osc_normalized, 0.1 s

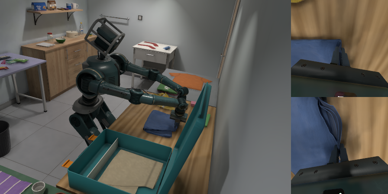R 623 -46 819, -4 21 -98, 100 0 -4, 6. L 610 95 819, -4 0 -100, 96 -27 -4, 6. Base. Camera 693 -1321 1646, -21 87 -45, 96 28 9

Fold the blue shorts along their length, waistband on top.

[0.001, -0.001, -0.002, 0.002, -0.006, 0.002, 0.89, 0.001, 0.000, -0.002, -0.004, -0.008, 0.000, 0.99, 0.000, 0.000, 0.000]
